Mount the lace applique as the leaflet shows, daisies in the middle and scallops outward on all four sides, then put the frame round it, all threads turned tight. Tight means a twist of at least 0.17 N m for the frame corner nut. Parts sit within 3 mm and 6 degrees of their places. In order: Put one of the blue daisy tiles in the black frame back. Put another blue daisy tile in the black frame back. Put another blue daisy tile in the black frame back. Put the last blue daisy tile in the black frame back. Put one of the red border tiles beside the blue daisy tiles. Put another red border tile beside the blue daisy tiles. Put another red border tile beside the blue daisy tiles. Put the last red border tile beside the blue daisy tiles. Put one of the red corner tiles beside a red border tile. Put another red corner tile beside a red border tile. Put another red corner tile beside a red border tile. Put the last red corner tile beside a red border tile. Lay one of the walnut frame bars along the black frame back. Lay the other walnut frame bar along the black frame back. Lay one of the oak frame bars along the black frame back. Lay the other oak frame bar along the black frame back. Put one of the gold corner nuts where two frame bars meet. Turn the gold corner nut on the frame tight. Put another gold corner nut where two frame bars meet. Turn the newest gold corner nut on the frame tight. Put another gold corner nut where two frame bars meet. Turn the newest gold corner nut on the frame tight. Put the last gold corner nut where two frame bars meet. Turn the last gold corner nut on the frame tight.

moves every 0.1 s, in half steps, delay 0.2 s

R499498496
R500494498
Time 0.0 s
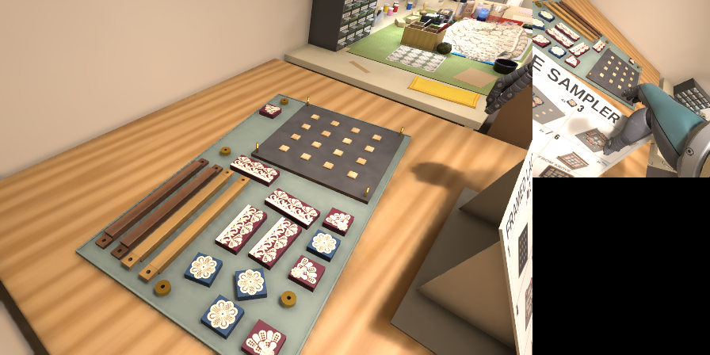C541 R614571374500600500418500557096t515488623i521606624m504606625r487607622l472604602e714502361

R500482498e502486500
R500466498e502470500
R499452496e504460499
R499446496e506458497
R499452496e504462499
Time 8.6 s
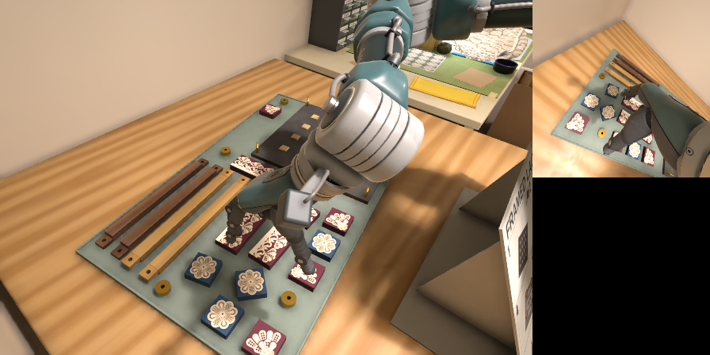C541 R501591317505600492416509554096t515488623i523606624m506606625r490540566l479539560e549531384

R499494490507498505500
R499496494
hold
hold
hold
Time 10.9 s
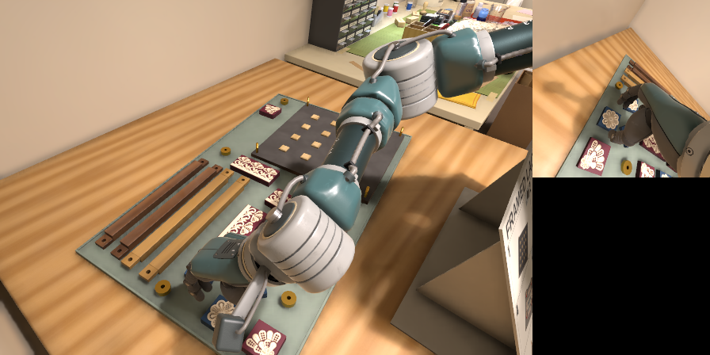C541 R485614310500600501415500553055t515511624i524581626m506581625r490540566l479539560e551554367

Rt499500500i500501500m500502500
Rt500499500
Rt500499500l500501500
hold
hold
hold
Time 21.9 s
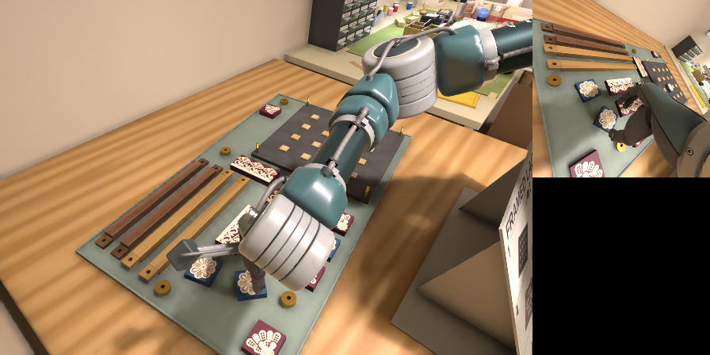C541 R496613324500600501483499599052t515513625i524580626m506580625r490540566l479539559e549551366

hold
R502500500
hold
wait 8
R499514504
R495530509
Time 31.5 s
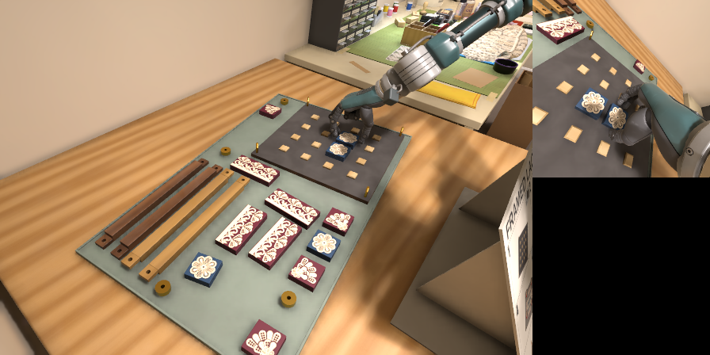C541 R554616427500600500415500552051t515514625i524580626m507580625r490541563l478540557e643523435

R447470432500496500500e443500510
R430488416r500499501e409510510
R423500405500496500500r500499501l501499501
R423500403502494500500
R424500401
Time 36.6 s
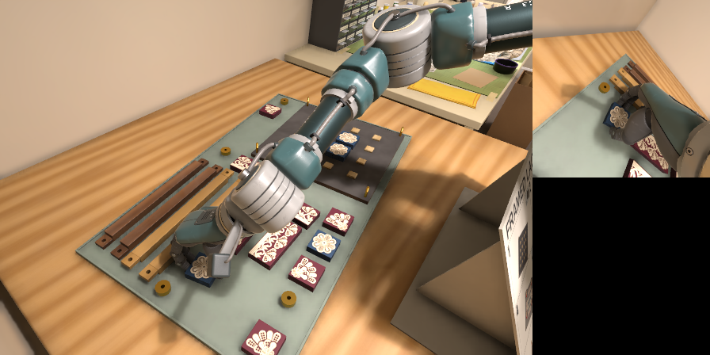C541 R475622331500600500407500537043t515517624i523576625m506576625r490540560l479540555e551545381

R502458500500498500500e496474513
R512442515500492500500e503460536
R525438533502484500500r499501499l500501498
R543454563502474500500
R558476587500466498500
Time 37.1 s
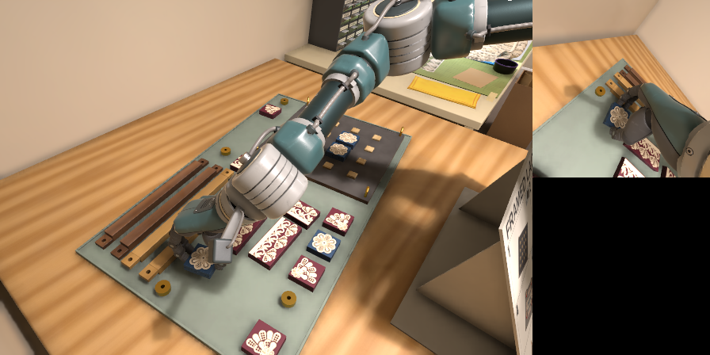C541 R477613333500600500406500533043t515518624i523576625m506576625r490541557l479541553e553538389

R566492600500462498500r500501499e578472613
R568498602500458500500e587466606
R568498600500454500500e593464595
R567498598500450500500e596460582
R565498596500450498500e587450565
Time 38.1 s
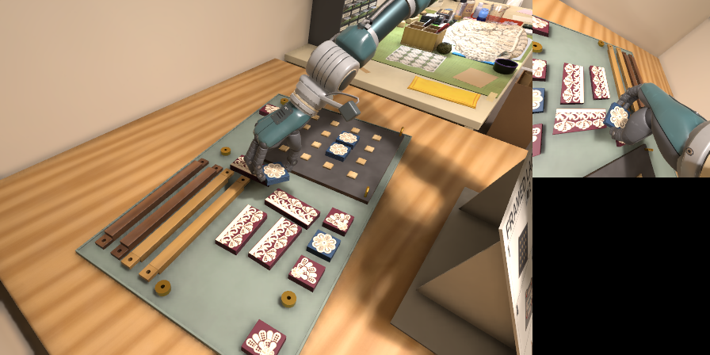C541 R509608382500600500409500458043t515518624i523576625m506576625r490542556l478541551e592517430

R549502566500466498500e580558524
R554498574500464500500e579556518
R559498581500462500500e566536511
R562498589502460500500e551518507
R558504585502464500500e535512503
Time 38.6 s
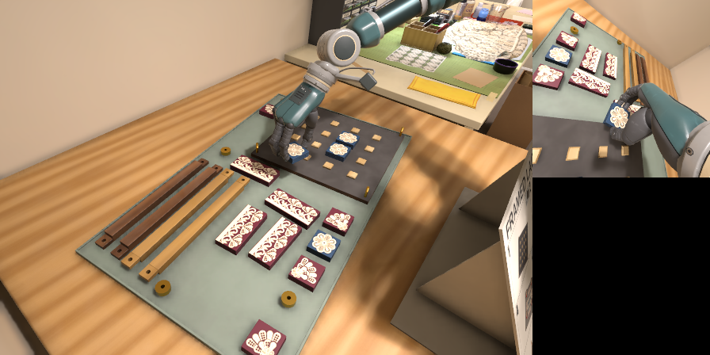C541 R520608401500600500425500433043t515518624i523576625m506576625r490542556l478541551e611527435

R552514574500472500500e520514501
R537526552500480500500e506516499
R522532529500486500500e494514499
R512526513502490500500e490514497
R505514505e494506499
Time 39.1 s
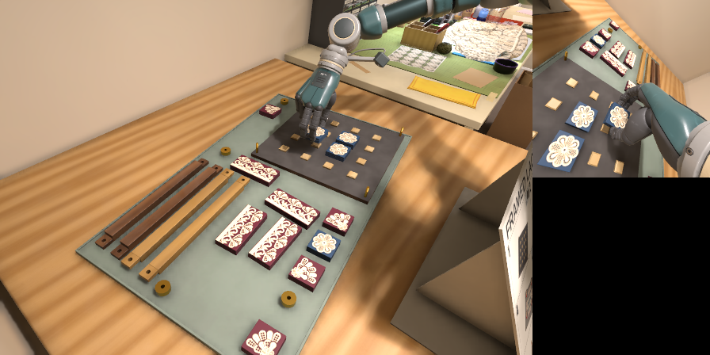C541 R533612421500600500445499416043t515518624i523576625m506576625r490542556l478541551e617530435

Re498506498
hold
hold
hold
hold
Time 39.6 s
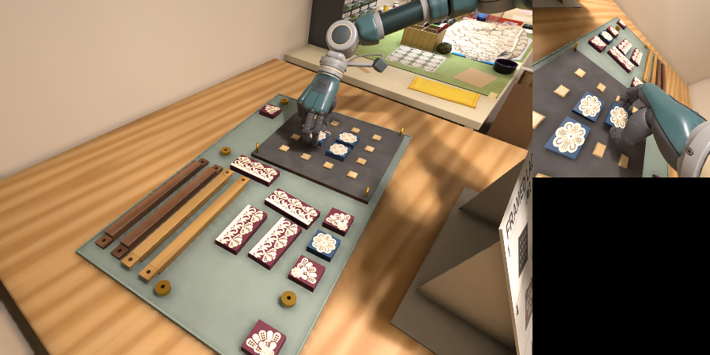C541 R534615422500600500448500415043t515518624i523576625m506576625r490542556l478541551e616531435

hold
R502498498
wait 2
R502508500
R504516501
R504518499
R502516498
R502512498
R502508498
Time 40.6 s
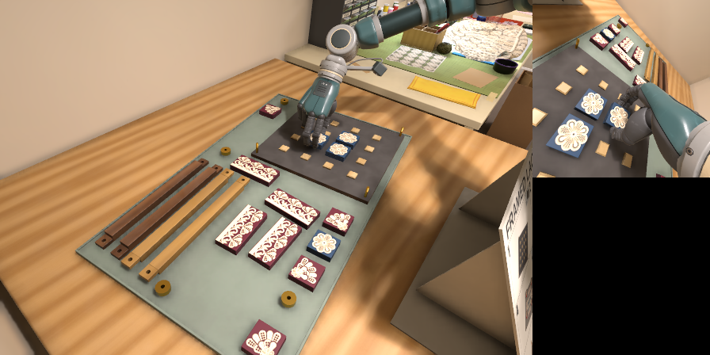C541 R535619423500600500448500415043t515518624i523576625m506576625r490542556l478541551e616533435

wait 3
Rt500506500i500497500m500497500
Rt500499500i500499500m500499500
Ri500501500m500501500
Rt500499500i500502500m500502500
Rt500499500i500503500m500503500
Rt500498500
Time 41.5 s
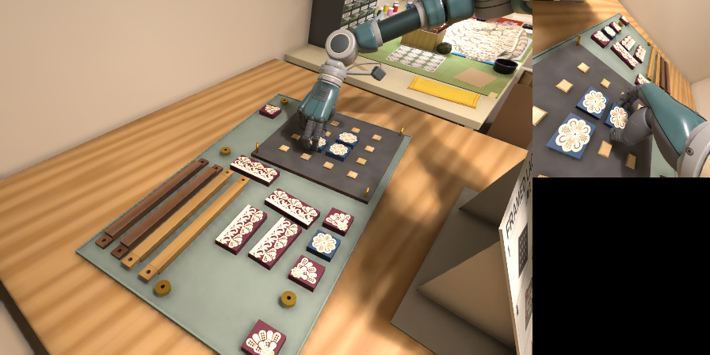C541 R535620423500600500448500415048t515515624i523578625m506578625r490542556l478541551e615533435

Rr500499502l500499501
Rr500499504l500499503
hold
R500496498r500499506l501499505
R500484498
R501468496r500499505l500500503
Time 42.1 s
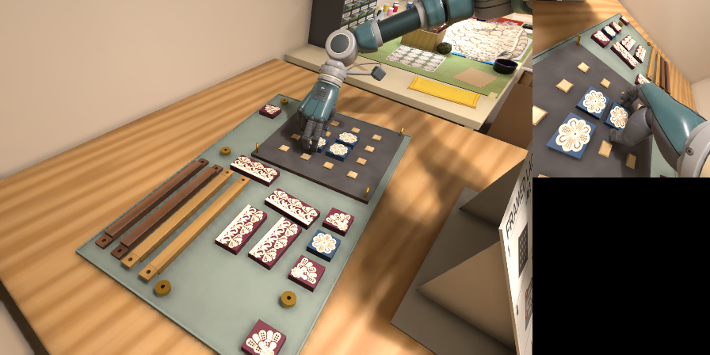C541 R535620423500600500448500415051t515514624i523580625m506580625r490541561l478540555e615533435

R501456480r500500502l500500502
R498452454r500500502l500500502e511476505
R496462422498498502500e504480503
R494482392e494492501
R493496374498500500500e482500498
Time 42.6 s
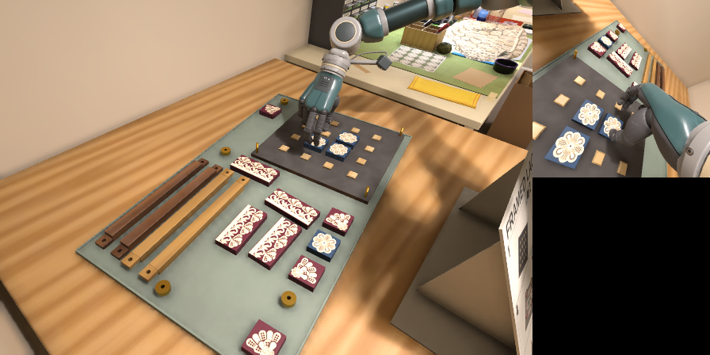C541 R534610414499600500448500415051t515514624i523580625m506580625r490540566l478540559e618528436

R491498368496502501500e475502497
R493500368496500503500e465504495
R493500368496500503500e455504492
R493498370496500503500e446502489
R493500370496500503500e435500484
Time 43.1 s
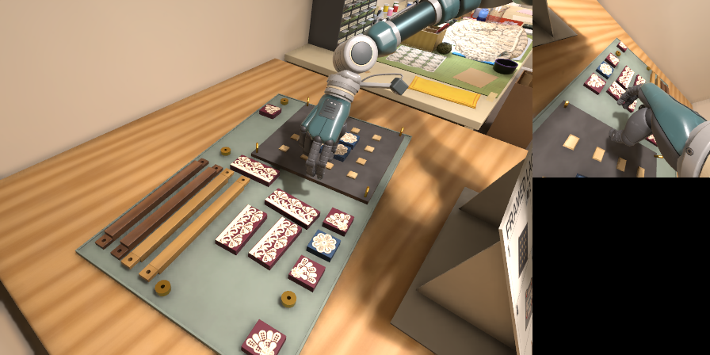C541 R532610383498600498448497415051t515514624i523580625m506580625r490540566l478540559e613528435

R494502376496500503500
R495504388496502501500
R497512414
R498526442498500500500
R500530468
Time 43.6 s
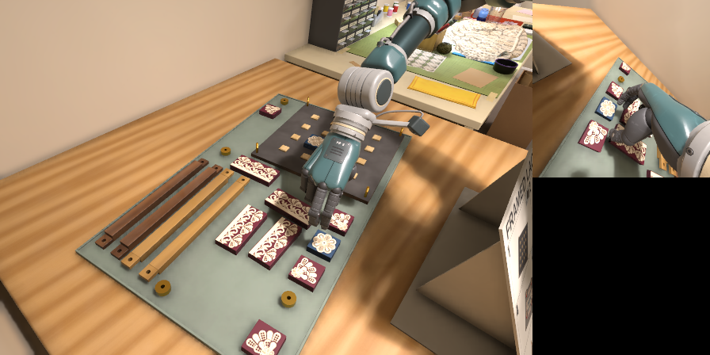C541 R530611349497600495448494415051t515514624i523580625m506580625r490540566l478540559e592530429

R500520484
R501508492
hold
hold
hold
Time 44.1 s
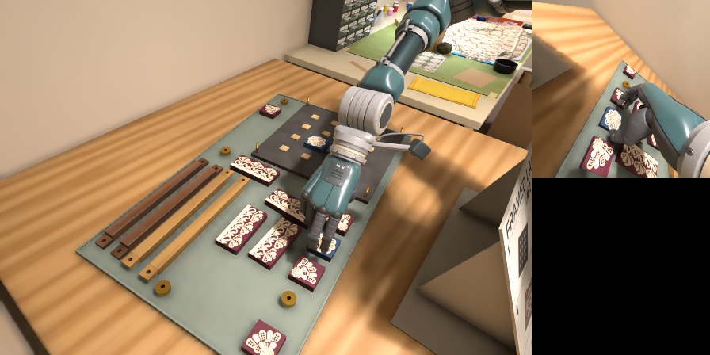C541 R530616345497600494448493415051t515514624i523580625m506580625r490540566l478540559e589534426

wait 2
R502510498
R502520498
R502524498
R502522498
R502516498
R502510498
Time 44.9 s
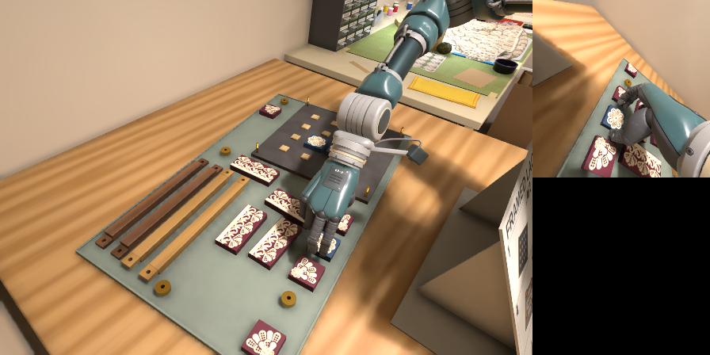C541 R530620345497600494448493415051t515514624i523580625m506580625r490540566l478540559e589536426

hold
hold
hold
Rt500506500i500495500m500495500
Rt500511500i500490500m500490500
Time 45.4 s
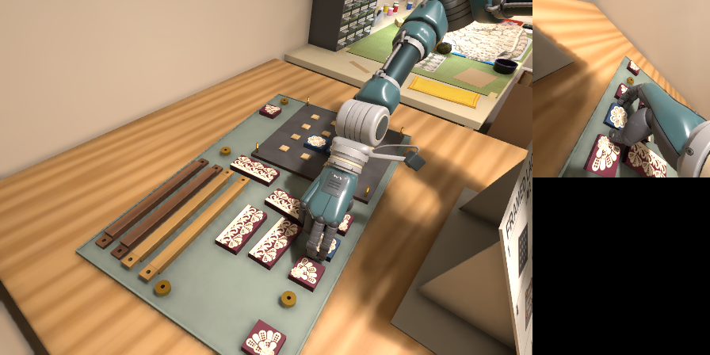C541 R530622345497600494448493415051t515514624i523580625m506580625r490540566l478540559e588537425

Rt501505500i500498500m500498500r500500499
Rt501508499i500498500m500498499r500500497l501500498
Rt501512498i499497499m500497498
R499500496t501511498r500500497l501500497
Rt501512498i499493499m500493499r500500497
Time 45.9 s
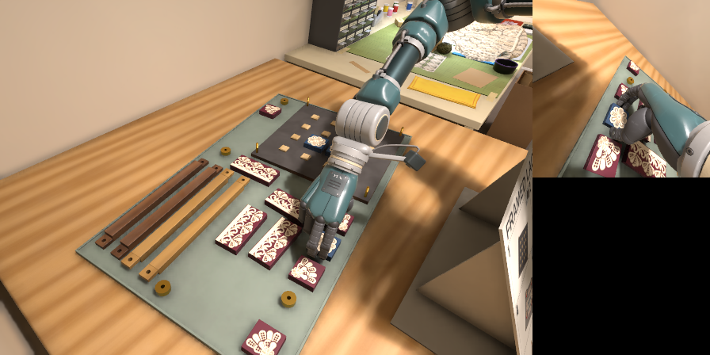C541 R530622345497600494448493415044t515518625i524577625m506577625r490540564l479540558e588537425

Ri500492499r500500497l500500498
Rt500511498r500500497l500500498
Ri500493499r500500497l500501498
R504488497
R504466497r500501498l500501498
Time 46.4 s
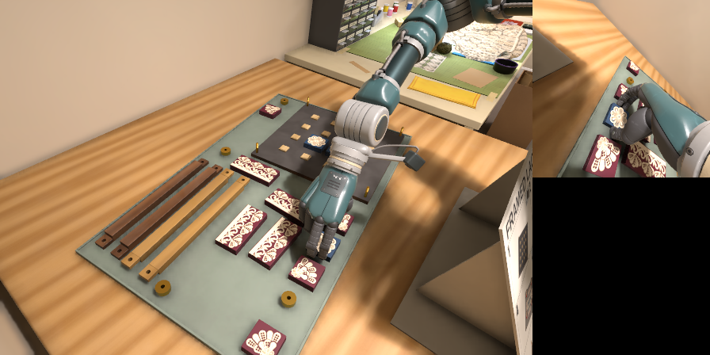C541 R530622345497600494448493415043t515518624i524576625m506576625r490540559l479540554e588537425

R504446512e516464516
R507436537e531450524
R511448571t501512498r500501499l500501499
R518472603
R520490620
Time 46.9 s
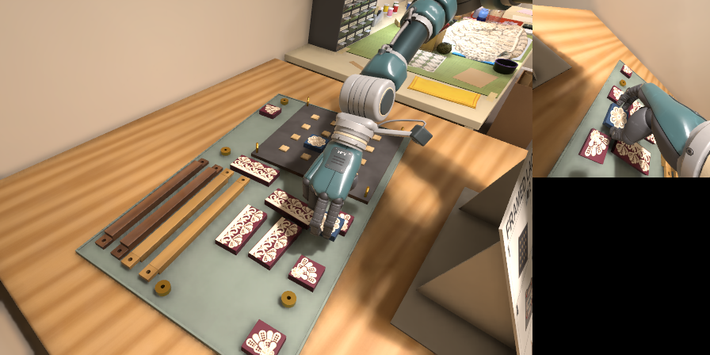C541 R531609354496600494448493415043t515518624i524576625m506576625r490541557l478541552e596528430

R521498626500500500500r499501499l500500499
R519498627
R521500626e566496509
R521500626e551494505
R519498627e539496503
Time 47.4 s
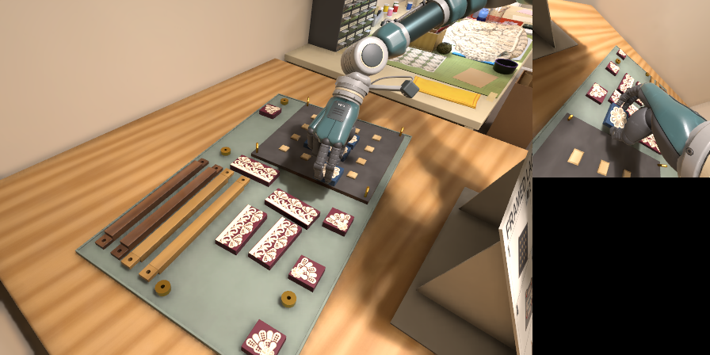C541 R536608388496600494448493415043t515518624i524576625m506576625r490542556l478542551e618528436

R521498624e531496502
R519498625e518502500
R518502617e504502499
R518508605
R513518581
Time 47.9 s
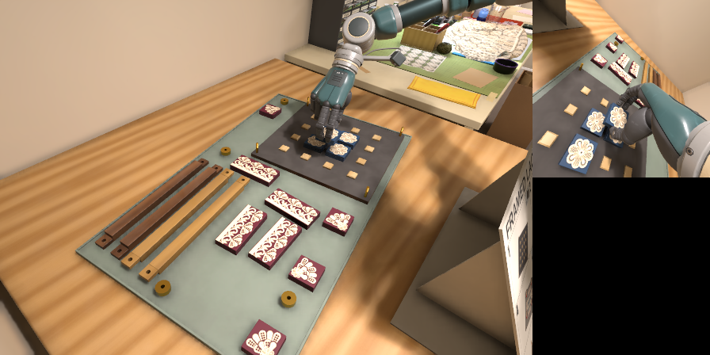C541 R541609422497600494448493415043t515518624i524576625m506576625r490542556l478542551e625527436

R509530551
R505530526
R503518510
R502508502
hold
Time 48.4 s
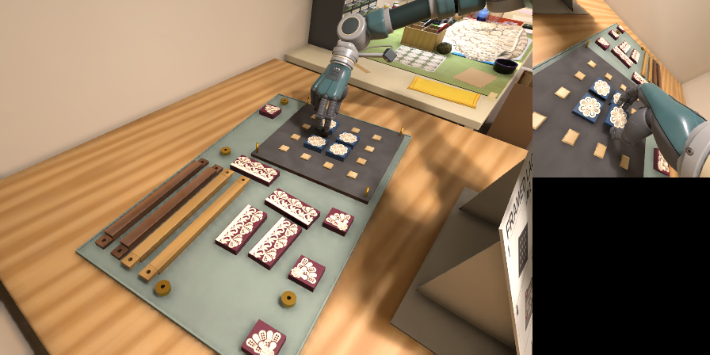C541 R543615435497600494448493415043t515518624i524576625m506576625r490542556l478542551e622530436

hold
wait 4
R502504498501502504500
R502510498499502506500
R504512497
R501514496
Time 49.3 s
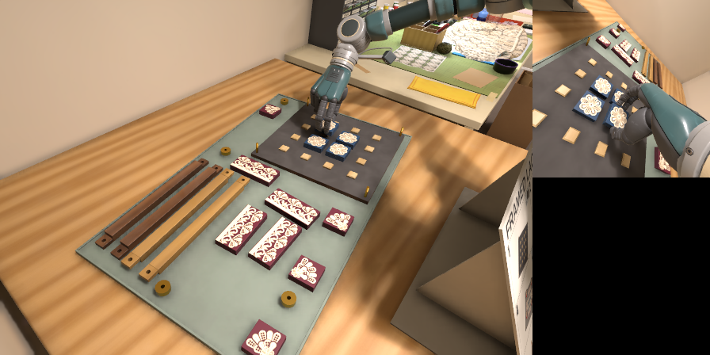C541 R543616436495600494447492415043t515518624i524576625m506576625r490542556l478542551e622532436

R499510496
R500506498
R502502498
hold
hold
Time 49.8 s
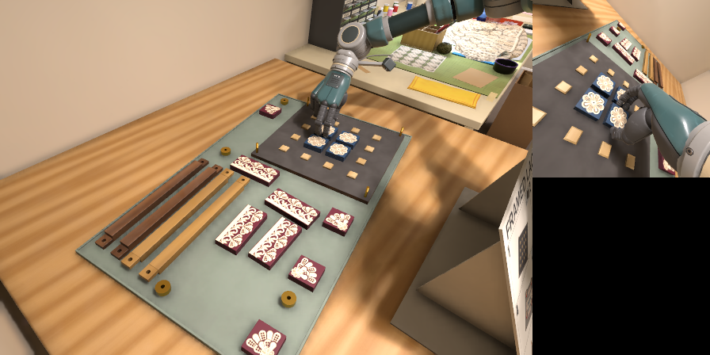C541 R543619435494600494447491415043t515518624i524576625m506576625r490542556l478542551e621533435

hold
R502498500t501506499i499497500m500497499
Rt500499500i500499500m500499500
R504496499i500501500m500501500
R504494499t500499500i500502500m500502500
R502480500t500498500i500502500m500502500
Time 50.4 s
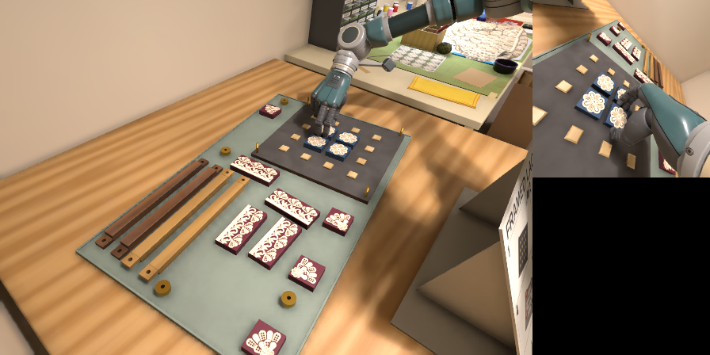C541 R543619436494600493447491415046t515516624i524577625m507577626r490542556l478542551e621533435

R499466494500498500500t500497500i500503500m500502500
R493456475500490500500i500501500m500502500r500499502l500499502
R481458450502480500500i500501500r500499504l500499503
R469474421504470497500l501498506e464492499
R460490398504460497500r500499506l501499504e441498494
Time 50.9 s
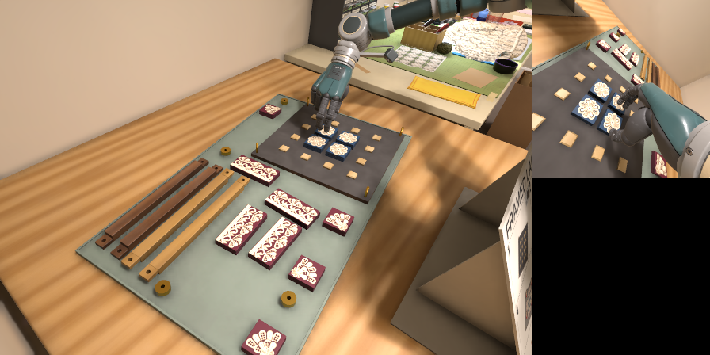C541 R541611431494600494454492412051t515514624i524580625m507580626r490541558l478541553e622530436

R455498387504452497500l500501503e422510488
R456498385504446497500r500499505l500500502e415512483
R456498383504442499500r500500502e406512476
R456498383504440499500r500500501e397510465
R456500383504438499500r500500501l501500501e389508454
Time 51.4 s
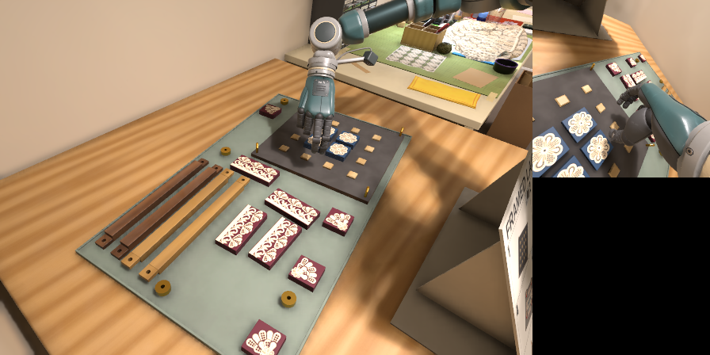C541 R530610402499600496497496400052t515513624i524580625m507581626r490540565l478540558e602531432

R456498385504436501500
R456498385506438501500
R456498385506440501500l500499501
R459498386504446501500e402508416
R461500390502452502500e414502413
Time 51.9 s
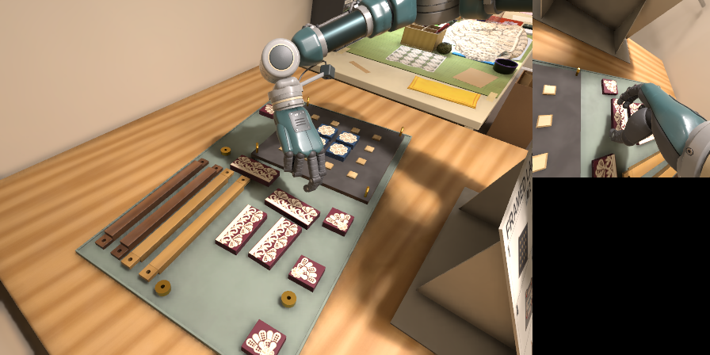C541 R519610375500600500548500412052t515513624i524580625m507581626r490540566l479540559e579533420

R465504402503460504500e424504413
R469508415503468504500
R478518440502476502500
R489528463502484500500
R496524482500492500500
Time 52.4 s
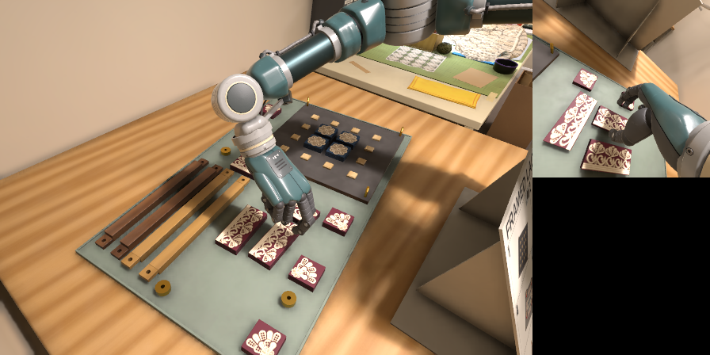C541 R509612348497600502579503439052t515513624i524580625m507581626r490540566l478539560e555536395

R499514490
hold
hold
hold
hold
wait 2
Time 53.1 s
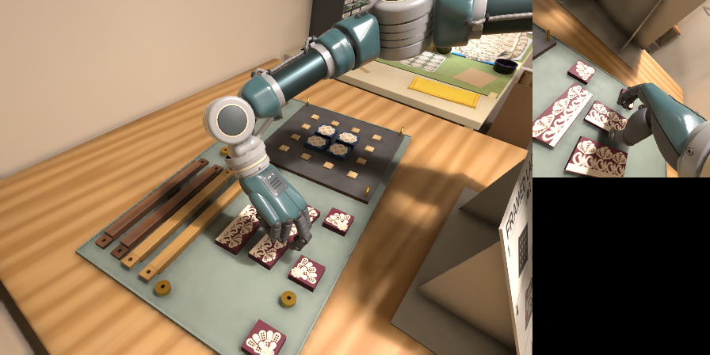C541 R508616346497600502581503441052t515513624i524580625m507581626r490540566l478539560e554538391

R499506504
R495512509
R497516504
R500516500
R502518498
R502520498
R502516498
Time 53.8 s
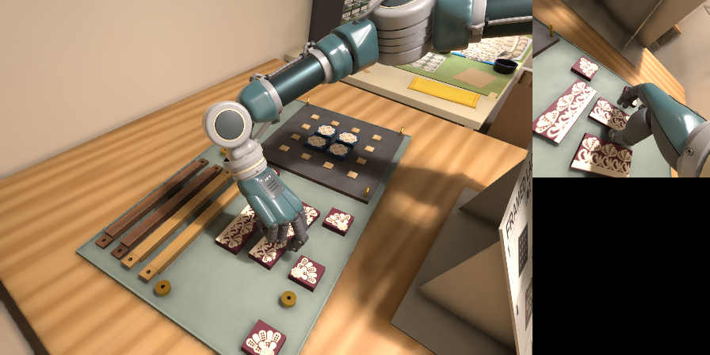C541 R507619347498600502581503441052t515513624i524580625m507581626r490540566l478539560e554540390

R502508498
R502502498
hold
R502500498
hold
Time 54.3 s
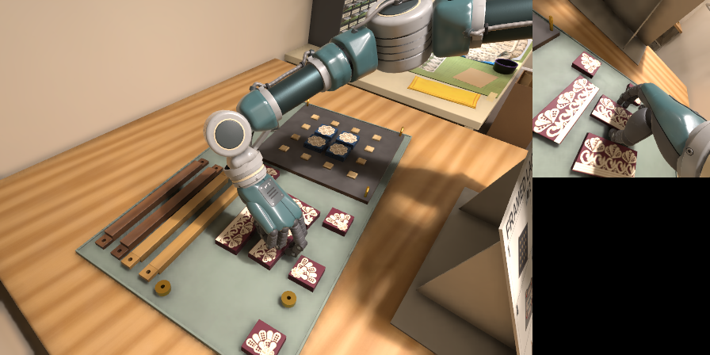C541 R507622347497600502581503441052t515513624i524580625m507581626r490540566l478539560e554542388

Rt500503500i500497500m500497500
Rt500509500i500492500m500491500
Rt500502500i500499500m500499500
Rt501505499i500498500m500498499r500500498l501500499
Rt501510498i499497499m500497498r500500497l501500497
Rt501511498i499495499m500495498r500500497
Rt501511499i499493499m499494499r500500497l501500497
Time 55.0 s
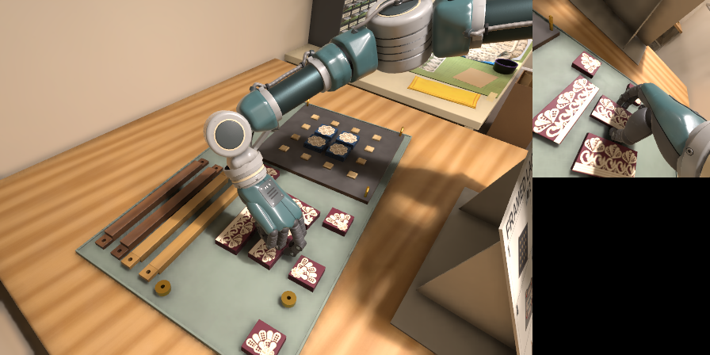C541 R507622347497600502581503441045t515517624i524577625m507577625r490540565l479539559e554542388

Rr500500497
Rr500500497l501501498
Ri500494500r500500497l500500498
R502494498
R502478498t500511498r500501497l500500498
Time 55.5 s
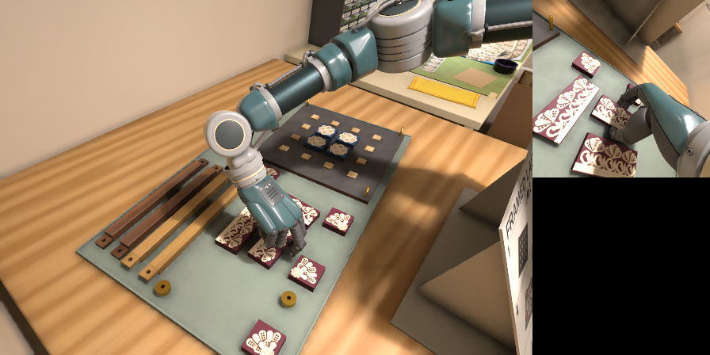C541 R507622347497600502581503441044t515518624i523576625m506576625r490540561l479540555e554542388

R502458502500504502500e498472518
R510442517500516502500
R519438536500530500500r500501499l500501499
R533454566500550498500
R542476591500564498500e585480606
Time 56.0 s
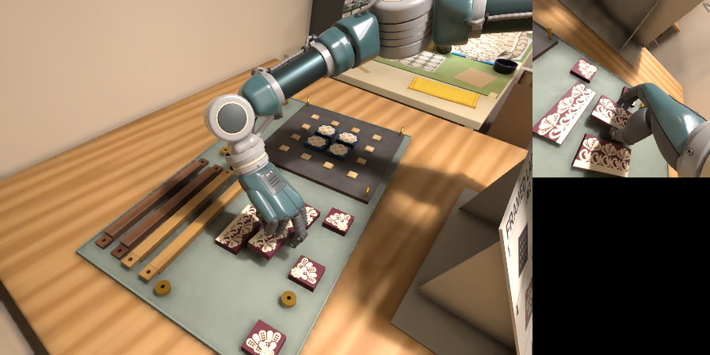C541 R508615349497600502578504438044t515518624i524576626m506576625r490540558l479540552e555537394

R548492601500572500500r499501499l500501499e601486604
R545498595500574500500e609490590
R544500591500574500500e609488576
R544498589500574500500m501495499r500502499e607484564
R545498593500574500500
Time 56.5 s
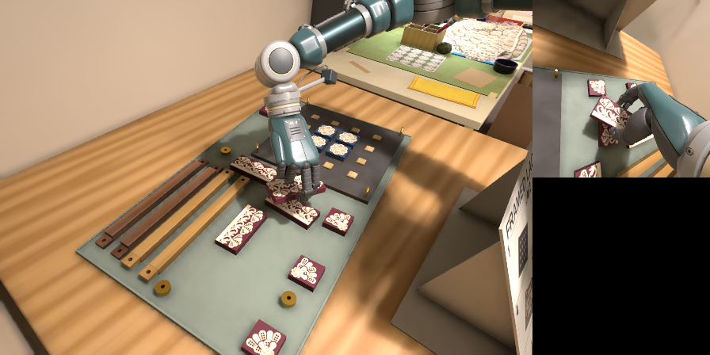C541 R519608374499600504524504403044t515518624i524576626m506576625r490542556l478541551e584531424

R545500595500572500500
R542508589500562500500
R537516578500550500500
R525526553500536500500e550496510
R516532530500526500500
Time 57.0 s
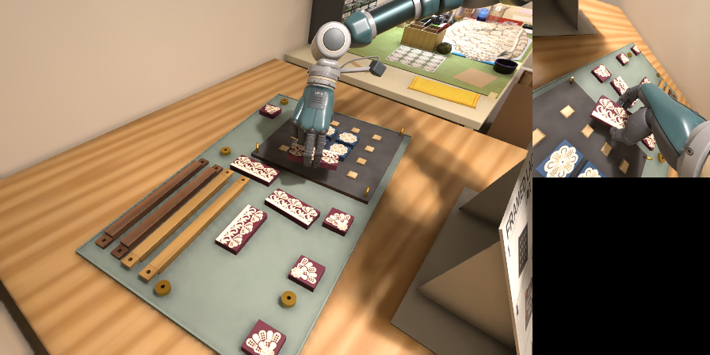C541 R531610399501600503462503408044t514518624i524576626m507577625r490543556l478541551e611528435

R506524513
R505514505502504500500
hold
hold
hold
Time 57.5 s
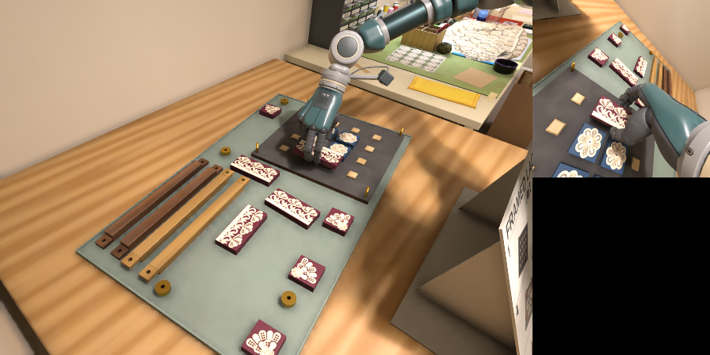C541 R533615406502600503447503415044t514518624i524576626m507577625r490543556l478541551e614529435

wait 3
R500506498498502498500
R498512498496502499500
R500514498496502499500
R502514498
R502510498
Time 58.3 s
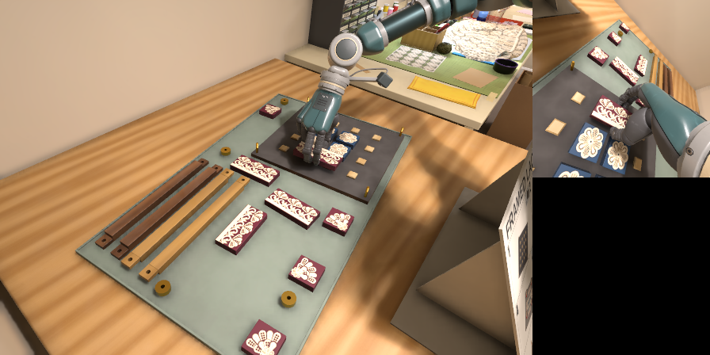C541 R533617406503600501447502415044t514518624i524576626m507577625r490543556l478541551e613530435

R501508496
hold
R500500498
hold
hold
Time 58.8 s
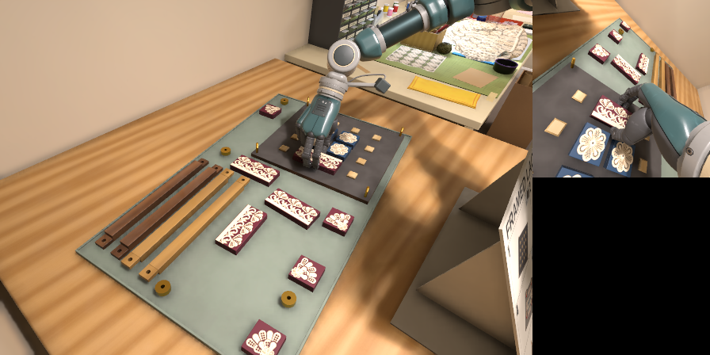C541 R533620406503600500446502416044t514518624i524576626m507577625r490543556l478541551e613531435

Rt501508499i499496499m499496499
R501498496t500503500i500499500m500499500
R499496494t500499500i500501500m500501500
R499494494t500499500i500501500m500501500
R499482496t500498500i500502500m500502500
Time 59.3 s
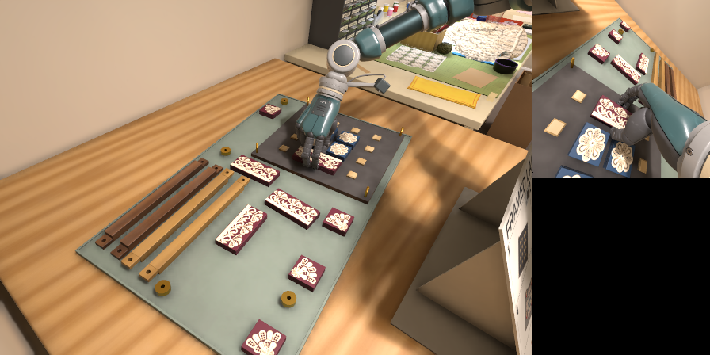C541 R533620406503600500446502416046t514516624i524577626m507577626r490543556l478541551e613531435

R499468494t500498500i500503500m500503500
R493456479t500498500i500503500
R485454460498502502500r500498504l500500503
R473468433497506504500t501499500r500499503l500499503e482486498
R462486412497508504500r500498506l501498506
